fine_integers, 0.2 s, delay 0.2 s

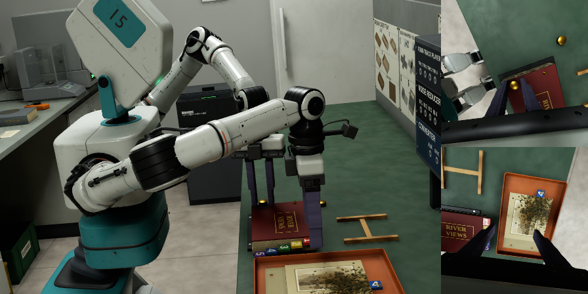R 503 -292 102, 0 0 -100, 1 -100 0, 96. L 400 -7 55, 0 0 -100, 98 -19 0, 31. Camera 443 -1336 608, -10 95 -29, 99 7 -11
50345,-29228,10234,-31388,-222,-58,9586,39958,-670,5460,24200,19996,-37,3108

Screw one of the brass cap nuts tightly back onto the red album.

50350,-29226,10242,-31385,-221,-64,9586,39949,-676,5479,21991,22390,-20,8
